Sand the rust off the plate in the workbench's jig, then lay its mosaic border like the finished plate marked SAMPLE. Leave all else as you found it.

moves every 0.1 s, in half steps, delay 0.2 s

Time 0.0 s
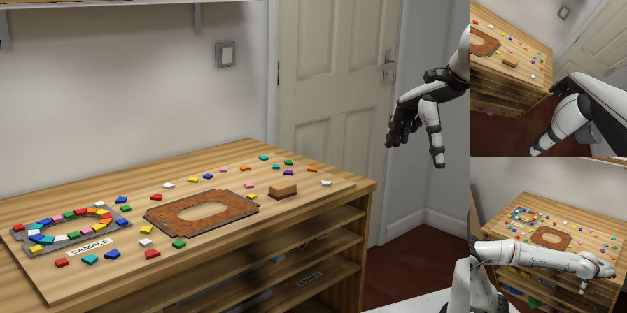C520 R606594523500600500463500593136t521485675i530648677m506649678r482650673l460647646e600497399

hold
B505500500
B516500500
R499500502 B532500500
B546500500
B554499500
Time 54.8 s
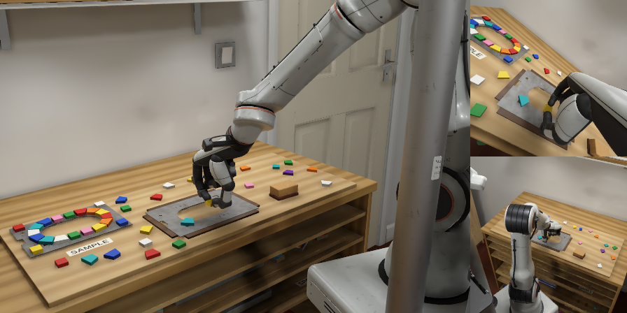C520 R483627517500600501440500580005t525549654i525587656m509564589r486560580l469559573e576498451

R449508436497506501500
R463516456
R480518475
R494516490499500502500
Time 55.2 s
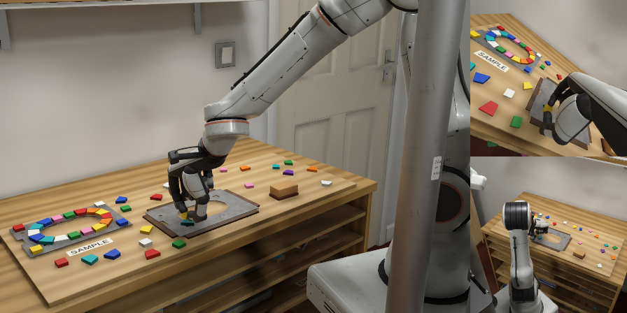C520 R470628502500600501443500582005t525549654i525587656m509564589r486560580l469559573e570499450

R501510498
hold
hold
R503498499
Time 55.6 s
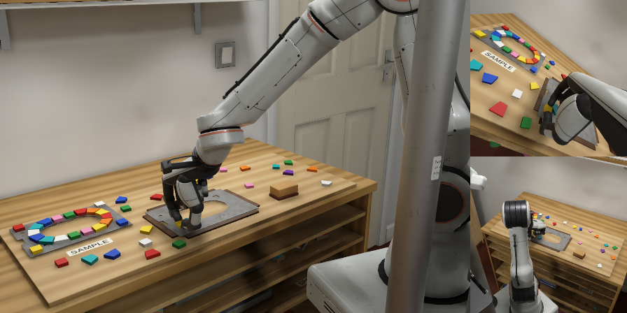C520 R468631499500600500444500583005t525549654i525587656m509564589r486560580l469559573e566500451

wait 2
R503502499500496500500
R503508499500494500500
R504512500
R502514501
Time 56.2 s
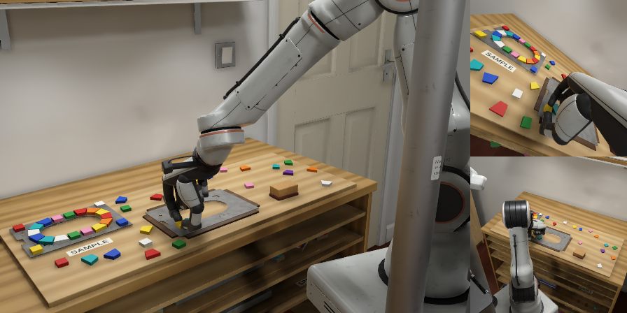C520 R469632499500600500443500582005t525549654i525587656m509564589r486560580l469559573e566500451

R502510501500500500500
R502506501t500504498i501495498r500501499
Rt500501499i500498499
Rt500499500i500501500r500499500
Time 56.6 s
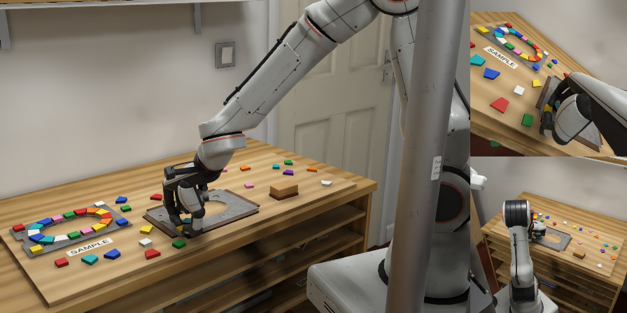C520 R469635499500600500441500581005t525549654i525587656m509564589r486560580l469559573e565500451

Rt500499500r500499500
Rt500498500i500502500
Rt500497500i500503500
Rt500496500i499504500
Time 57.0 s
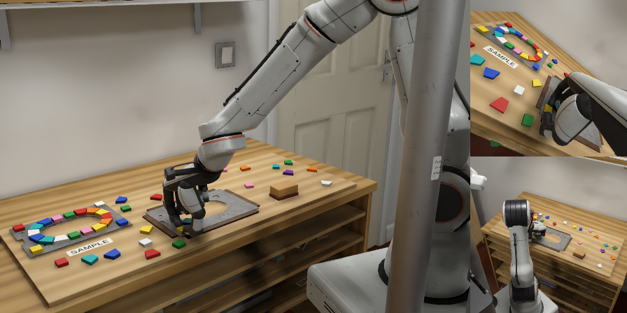C520 R469635499500600500441500581007t525547654i525587656m509564589r486560580l469559573e564500452

Rt500496500i499502500m500499505r500499502l500499502
Ri500501500m500498510r500498508l500499505
Rt500498501m500498511l500498504
Ri500501501m499500508l501498507
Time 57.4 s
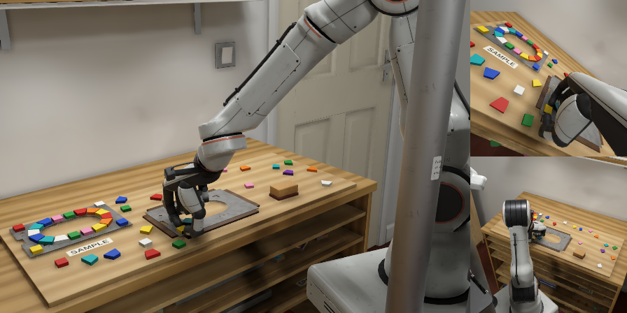C520 R469635499500600500441500581013t525543654i525591656m509563591r486559580l469559573e564500452

Rm499500506r500500503
Rr500500503l500500504
Rm500500502r500500503l500500502
Rr500500503l501500502
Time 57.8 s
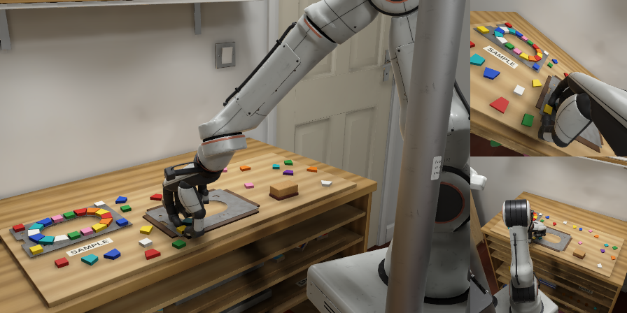C520 R469635499500600500441500581014t525541655i525592656m509562602r486557588l469556580e564500452

R501498498r500500503l501499501
R501490498i499501500l501499501
R501480498
R491466492500496500500
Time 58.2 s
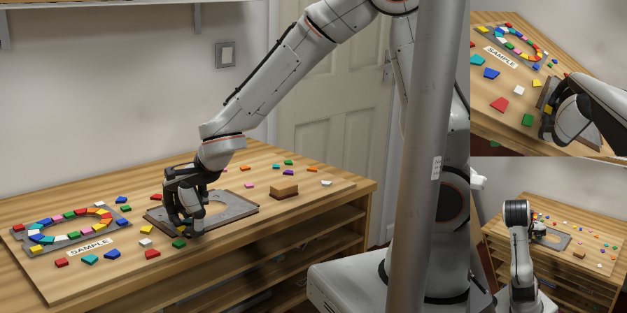C520 R469635499500600500441500581014t525541655i525592656m509561605r486557592l470556584e565500451

R475460483500494500500m500500501
R450470466500486500500i500499500
R428486449500480500500
R419496441500476500500
